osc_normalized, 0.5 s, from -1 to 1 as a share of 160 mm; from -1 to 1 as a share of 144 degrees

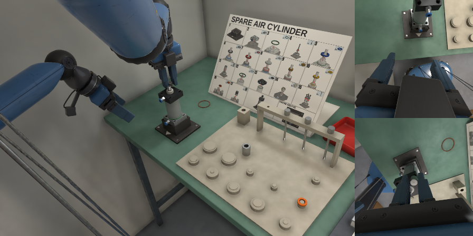R 517 160 971, 0 0 -100, 94 -34 0, 21. L 354 205 954, 46 -20 -86, -39 -92 0, 80. Base. Camera -8 -416 1431, 53 58 -61, 64 -75 -15

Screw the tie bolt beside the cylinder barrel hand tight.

[0.000, -0.004, 0.079, 0.000, 0.000, 0.235, 0.56, 0.000, 0.000, 0.000, 0.000, 0.000, 0.000, -0.70, 0.000, 0.000, 0.000]
